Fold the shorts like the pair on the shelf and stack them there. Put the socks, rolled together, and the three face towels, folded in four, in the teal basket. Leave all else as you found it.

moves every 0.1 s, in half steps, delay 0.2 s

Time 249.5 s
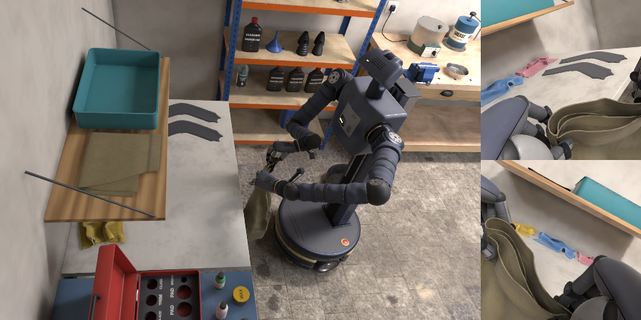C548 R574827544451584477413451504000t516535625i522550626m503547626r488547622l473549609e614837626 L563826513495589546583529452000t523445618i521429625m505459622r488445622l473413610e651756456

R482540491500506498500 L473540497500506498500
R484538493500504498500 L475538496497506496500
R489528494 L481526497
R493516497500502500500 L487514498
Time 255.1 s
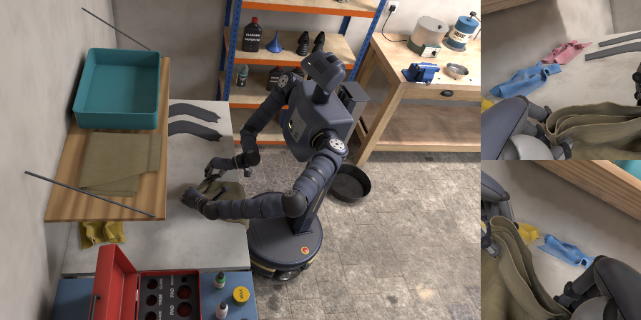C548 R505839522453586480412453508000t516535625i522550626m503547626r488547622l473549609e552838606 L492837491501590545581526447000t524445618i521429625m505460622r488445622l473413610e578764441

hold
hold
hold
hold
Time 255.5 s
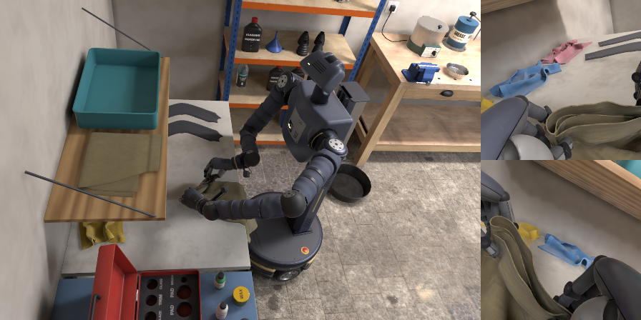C548 R505838522452586480412453508000t516535625i522550626m503547626r488547622l473549609e552838606 L492837492500590544581526447000t524445618i521429625m505460622r488445622l473413610e578764441

hold
hold
hold
hold
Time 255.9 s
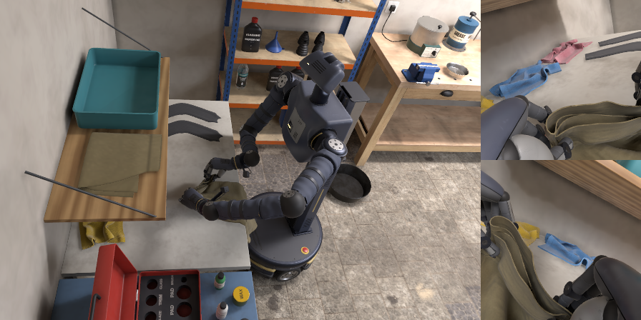C548 R505838522452586480412453508000t516535625i522550626m503547626r488547622l473549609e552838606 L492837492500590544581526447000t524445618i521429625m505460622r488445622l473413610e578764441

hold
hold
hold
hold
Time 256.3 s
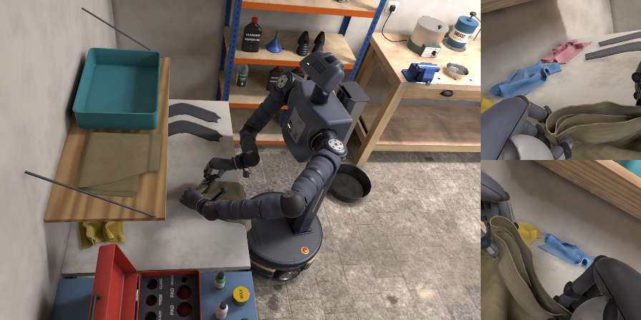C548 R505838522452586480412453508000t516535625i522550626m503547626r488547622l473549609e552838606 L492837492501590544581526447000t524445618i521429625m505460622r488445622l473413610e578764441

hold
hold
hold
hold
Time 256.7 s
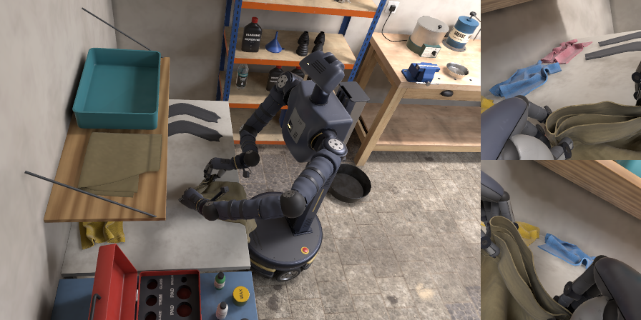C548 R505838522452586480412453508000t516535625i522550626m503547626r488547622l473549609e552838606 L492837492501590544581526447000t524445618i521429625m505460622r488445622l473413610e578764441

hold
hold
hold
hold
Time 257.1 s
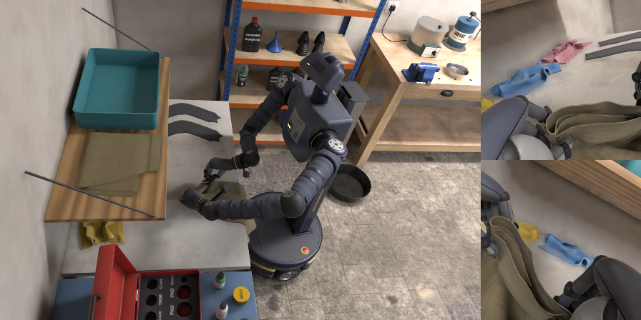C548 R505838522452586480412453508000t516535625i522550626m503547626r488547622l473549609e552838606 L492837492501590544581526447000t524445618i521429625m505460622r488445622l473413610e578764441

hold
hold
hold
hold
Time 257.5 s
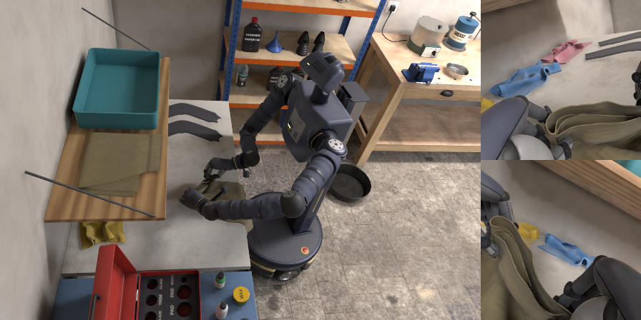C548 R505838522452586480412453508000t516535625i522550626m503547626r488547622l473549609e552838606 L492837492501590544581526447000t524445618i521429625m505460622r488445622l473413610e578764441

hold
hold
hold
hold
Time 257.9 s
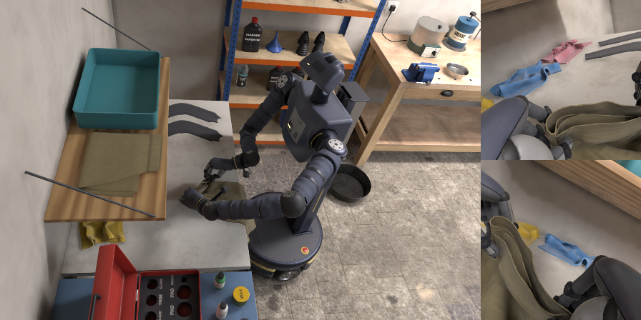C548 R505838522452586480412453508000t516535625i522550626m503547626r488547622l473549609e552838606 L492837492501590544581526447000t524445618i521429625m505460622r488445622l473413610e578764441

hold
hold
hold
hold
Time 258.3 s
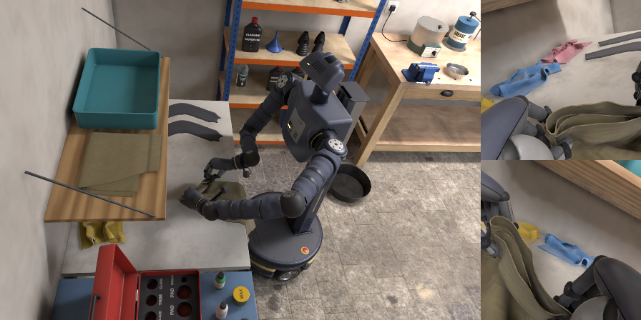C548 R505838522452586480412453508000t516535625i522550626m503547626r488547622l473549609e552838606 L492837492501590544581526447000t524445618i521429625m505460622r488445622l473413610e578764441

hold
hold
hold
hold
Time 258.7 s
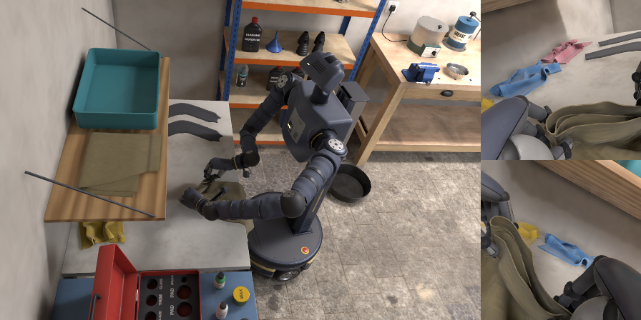C548 R505838522452586480412453508000t516535625i522550626m503547626r488547622l473549609e552838606 L492837492501590544581526447000t524445618i521429625m505460622r488445622l473413610e578764441

hold
hold
Re486492502
Re459476507
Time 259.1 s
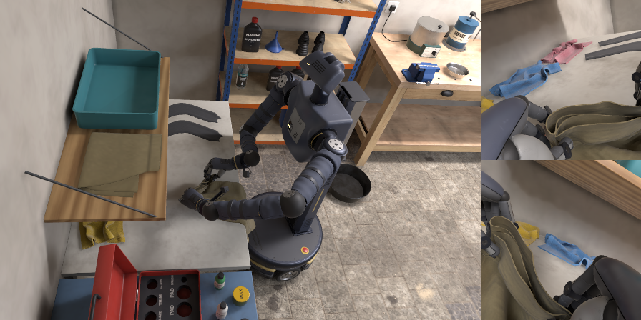C548 R505838522452586480412453508000t516535625i522550626m503547626r488547622l473549609e552838606 L492837492501590544581526447000t524445618i521429625m505460622r488445622l473413610e578764441

R500500500e437462509
Rt501522492e432454508
Rt500520493e436448505
Rt501522492e440446503
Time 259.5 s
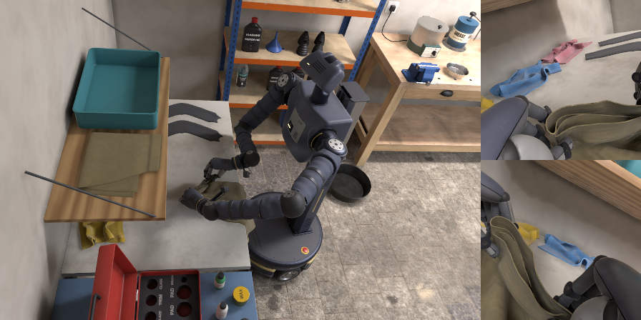C548 R505838522452585480412453508000t516535625i522550626m503547626r488547622l473549609e541831607 L492837492501590544581526447000t524445618i521429625m505460622r488445622l473413610e578764441

Rt500520493e443444498
Re448444495
L500498500
hold
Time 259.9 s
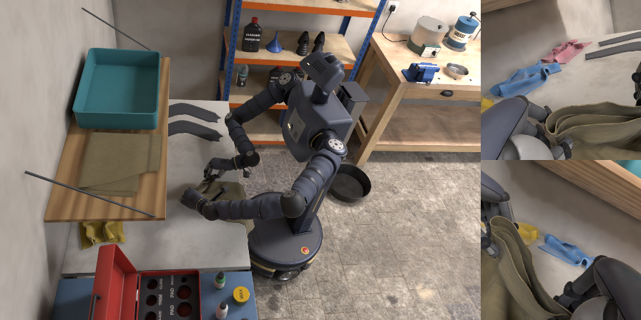C548 R505838522452585480412452508000t516535625i522550626m503547626r488547622l473549609e529819607 L492837492501590544581526447000t524445618i521429625m505460622r488445622l473413610e578764441

Re496496499
hold
hold
hold
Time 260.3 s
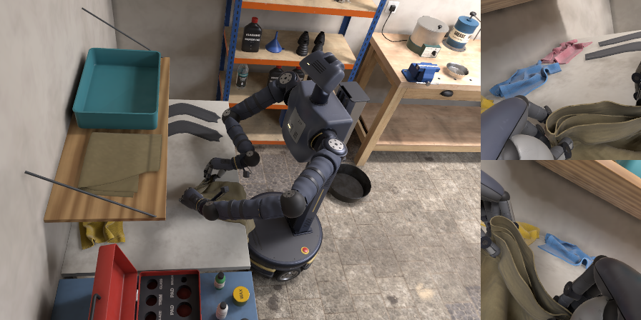C548 R505838522452586480412453508000t516535625i522550626m503547626r488547622l473549609e527818607 L492837492501590544581526447000t524445618i521429625m505460622r488445622l473413610e578764441

hold
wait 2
R494500501 L494500501500498500500
R484502501500498498500 L488502500500494500500
R470504501500496498500 L478504500500490502500
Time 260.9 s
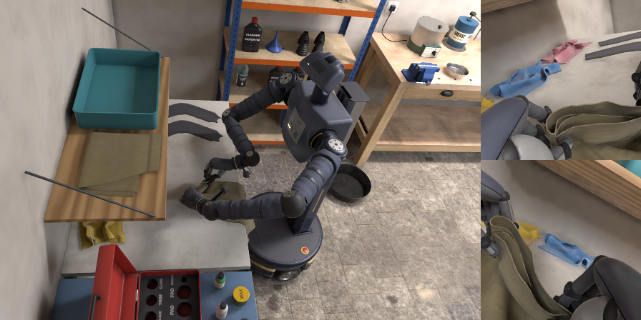C548 R505838522452586480412453508000t516535625i522550626m503547626r488547622l473549609e527818607 L492837492500590544581526447000t524445618i521429625m505460622r488445622l473413610e577764441

R458504502499494496500 L469506497500486502500
R452504503499492496500 L465508498500484502500
R450504503499492496500e486482525 L465508498502484502500
R450506503501494494500e485482521 L463506499500484502500
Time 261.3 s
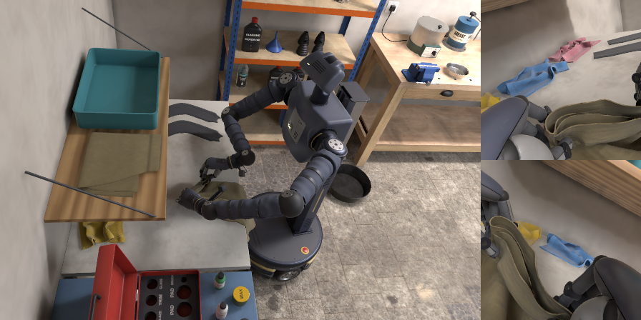C548 R498839522455587478411455505000t516535625i522550626m503547626r488547622l473549609e525816611 L487838491496590544585527454000t524445618i521429625m505460622r488445622l473413610e575765443

R452506503501494494500e487484519 L463506499500484500500
R452506503499494494500e489486518 L465508500500484500500
R452506503499494496500 L465508500500484502500
R452506503499494496500 L465508498500486502500
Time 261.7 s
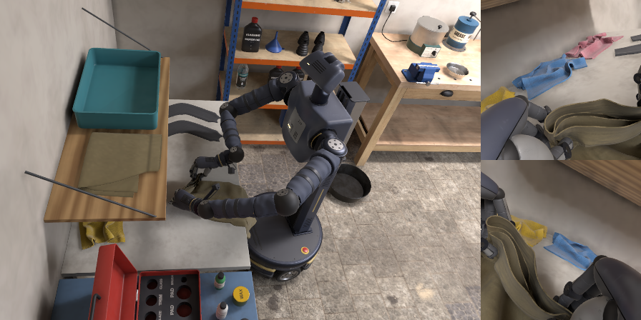C548 R487841522460588476409458500000t516535625i522550626m503547626r488547622l473549609e523812615 L479840491491589544589527464000t524445618i521429625m505460622r488445622l473413610e572767446

R452504503499494494500 L463506499500486500500
R450504503499494494500 L464506500500486500500
R450506503501494494500 L464508500500488500500
R452506503501494494500e489482504 L465508500500488500500
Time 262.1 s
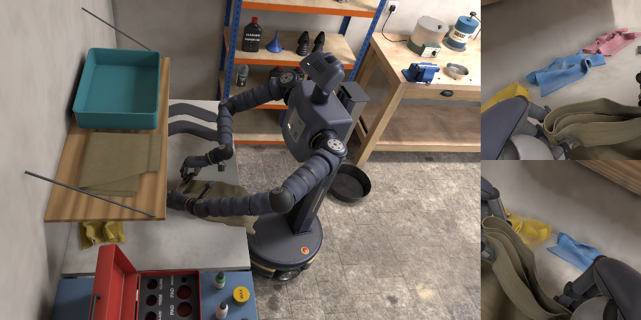C548 R477842522464590474408462497000t516535625i522550626m503547626r488547622l473549609e521810617 L471841491486589543592527473000t524445618i521429625m505460622r488445622l473413610e567769449

R451506501501494494500e489480504 L465506500500488500500
R451506501499494494500e490482502 L463506499500486500500
R452504503499494492500 L463506499500488498500
R452504503501494492500 L465506500500488498500
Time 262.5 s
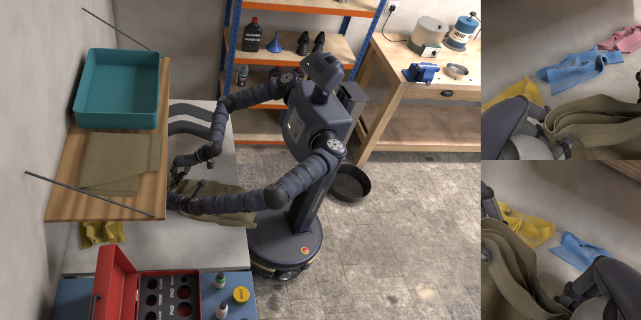C548 R467843523470592474406467492000t516535625i522550626m503547626r488547622l473549609e519806618 L464843491483589542595527482000t524445618i521429625m505460622r488445622l473413610e563771454

R450506503501494494500 L465508500498488498500
R451506501501494494500 L464508500498488498500
R454506502501496492500 L465506500500490498500
R466504502501496494500 L474504501
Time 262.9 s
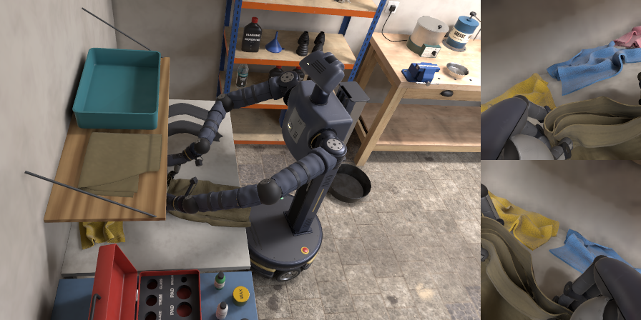C548 R456845523476593472405472488000t516535625i522550626m503547626r488547622l473549609e517803616 L456845490481590540596525490000t524445618i521429625m505460622r488445622l473413610e557772461

R478502502 L484502499500496500500
R492500499
R498500500500500500500
L500500500
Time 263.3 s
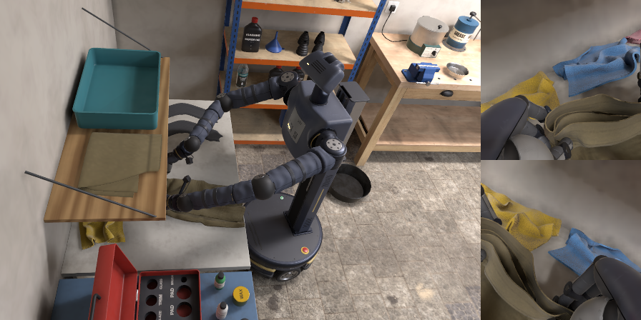C548 R450846523480594472404476485000t516535625i522550626m503547626r488547622l473549609e516801614 L451846490480590539597524494000t524445618i521429625m505460622r488445622l473413610e554774465

R500500500
Ri498489495m502495497r500501500 Lm500502499
R500500500t500510496i499498499m501504499r499508501l498507501 L498500500t494498498i500508498m499493502r499494501l500500499
R498500500t499493499i500515501m500518501r499519501l497520502 Lt492522505i500499500m499474505r499486501l500503500
R496500499t498480499i499525500m500526500r499527500l499528501 L496500499t492538507i500493501m499462506r499481500l500504500
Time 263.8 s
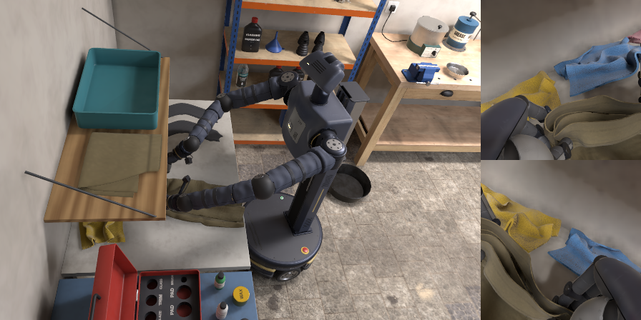C548 R450846523480594472404476485000t517535625i523551626m504548626r488547622l473549609e516801614 L451846490480590539597524494000t523444618i521429625m504460622r488445622l473413610e554774465

R494500499t498477500i499526499m500527499r500521500 L494500499t492542506i500491501m500471502r499481499l500502499
R492500499t499483500m500516499r501511499 L492500499t494536501i500494500m502480498r500488499l500500498
R492500499t500493500i499507499m500508499r501508499l502508498 L492500499t499513500i500498500m501492498r501493499
R494498499t500499500 L494500499t500502500m500496500l499498498
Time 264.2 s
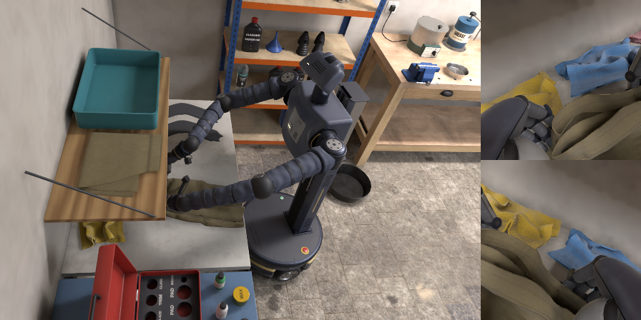C548 R448846523480594472404476485043t515517624i522576626m504575626r487573622l471576611e516801613 L450846490480590539597524494042t515481625i521421626m503425626r486424622l473420612e553775467

R494498499 L494500499t501498501i500501500m500500501r501501500l499496499
R492500499l500501500 L492500499t501487499i500507499m500505499r500505500l500505500
R492500499 L492500499t502477496i500513498m500508498r500507500l500507500
R492500499 L494500499t501478496i500513498m500508499r500506500l500509500
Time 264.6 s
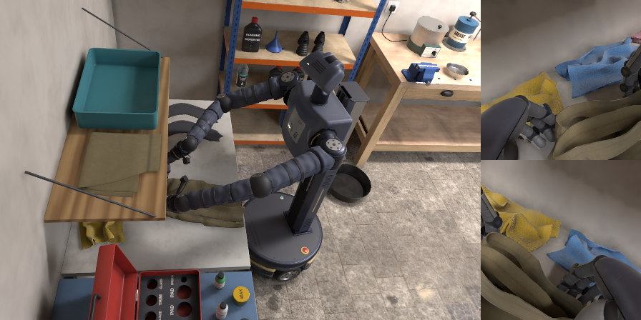C548 R447846523480594472404476485050t515514624i521579625m504580625r488579621l473582609e516801612 L448846490480590539597524494052t515488625i521421625m504421625r488421621l472417609e552776469

R492500499 L494500499t500490498i500508499m500507500r500507500l500507500
R494500499 L492500499t500500501m500505501r500508500l500508500
R494498499 L492500499t499505502i500501501m500504501r500507500l500507500
R496498499 Lt499505502r500506500l500506500
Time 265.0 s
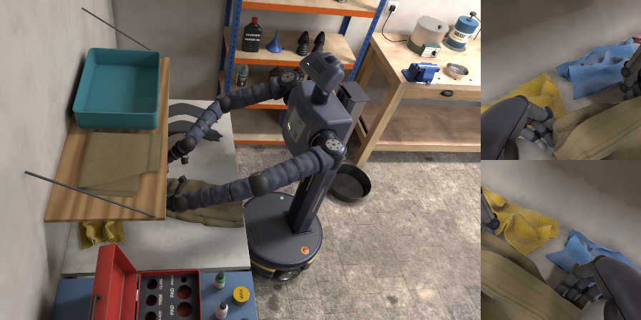C548 R445846523480594472404476485050t515514624i521579625m504580625r488580621l472582609e516801611 L446846490480590539597524494020t516467621i521434624m504430624r488430621l472428610e551778472

R498500498 L498498500m500502500r500504500l500504500
Lt500503501m500502500r500504500l500504500
R500500500 L500500500m500502500
Lr500502500
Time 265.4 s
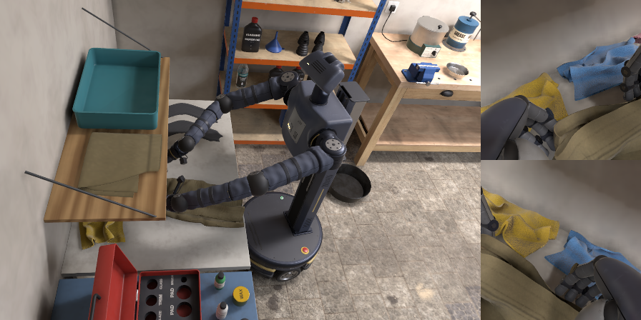C548 R444846523480594472404476485050t515514624i521579625m504580625r488580621l472582609e516800611 L445846490480590539597524494024t515473624i521434625m504433625r488437621l472435610e551779473

Lm500501500l500501500
R500498500 L500498500t500501500r500501500
R500492502501500504500 L502494498499496504500
R503484504500500510500e498496513 L504486497498494511500
R509472506500502520500e498498523 L509472496495490519500
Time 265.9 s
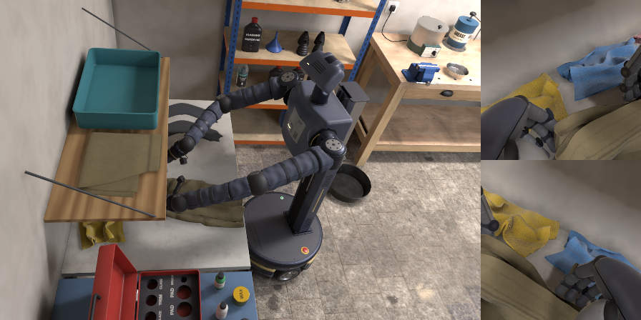C548 R444846523480594473404475485050t515514624i521579625m504580625r488580621l472582609e516800611 L445846490479590539597525494024t515474624i521434625m504435625r488440621l472438610e551778472

R514460510501502526500 L515458495492488526500
R517458515502502522500 L521454492492486522500
R519460517500500512500 L523454492492486514500t500501500
R526464520502498502500 L529462493492486501500t500507501i500490501m500489501r500484500l500490500
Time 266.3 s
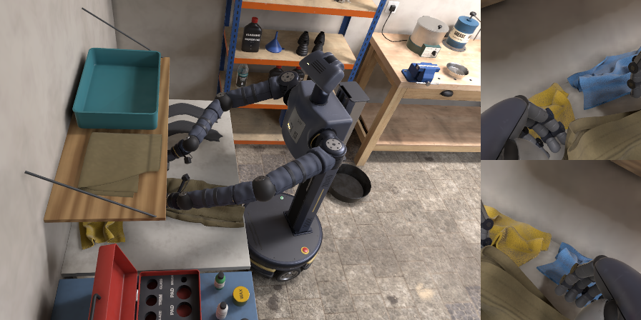C548 R446839524466590473409461486050t515514624i521579625m504580625r488580621l472582609e516800616 L447839488464587533592538500025t515475624i521434625m504435625r488440621l472438610e559773459

R535468526505498493500 L539468491493484493500t500511501i500486501m500485501l500482500
R550468528508496488500 L548470487492484487500t500510500m500487500
R560468530510494486500e493474538 L560470483491484481500r500492500l501489499
R567470533513494483500e493470538 L567470480492484479500r500495500
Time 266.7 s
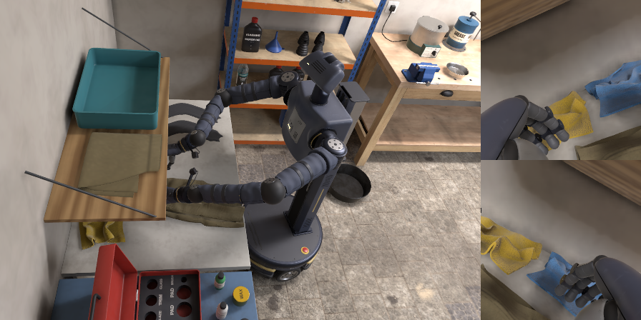C548 R452831529466591475409462484050t515514624i521579625m504580625r488580621l472582609e515798624 L454831486460589523592539509043t515482625i521424626m504424626r488426621l472425610e563758454

R570472536513494481500e496474535 L569472479492484477500e521402515
R571476536513492481500e498478535 L572474481492488477500e531424503
R571476534513492483500e499478531 L572476483494492479500e539442489
R566476531512492486500e499480529 L570476483495494483500e543456482
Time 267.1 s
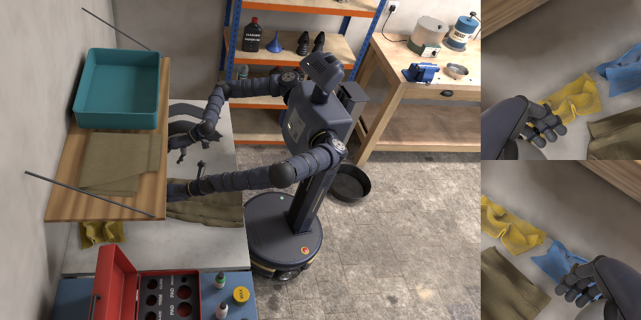C548 R467825537478596482406474477050t515514624i521579625m504580625r488580621l472582609e514793632 L469825482471595513595526518050t515486624i521421626m504421625r488420621l473418609e568738456

R560476530510492488500e501480528 L566474484493498485500e547466477
R557476532508490490500 L565474486494500487500e550472475
R557476532508490490500 L565474486496500487500e550476475
R557480532508490490500 L565476486496500489500e554480474
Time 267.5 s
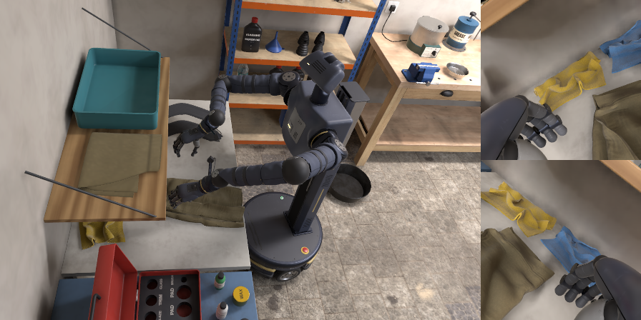C548 R481820544488599488406485470050t515514624i521579625m504580625r488580621l472582609e514788638 L484820478483598508597515520050t515486624i521421626m504420625r488420621l473418609e578731450

R555478533509490492500 L565476486496500489500e556490472
R555478533507488493500 L567476486494500489500e563502464
R555480533507488493500 L569476486494500491500e566514460
R555482533507488495500 L569476486496500491500e568524459
